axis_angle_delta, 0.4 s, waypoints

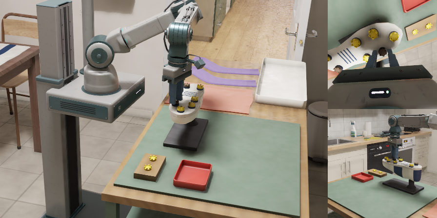R 473 -262 1067, 0 -1 -100, -23 -97 1, 30. Base. Camera 940 -1707 1712, -30 86 -41, 94 35 4

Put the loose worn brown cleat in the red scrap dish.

position: 0.0 -0.1 0.0; rotation: 0.00 -0.01 -1.00 44.1
base: 0.0 0.0 0.0
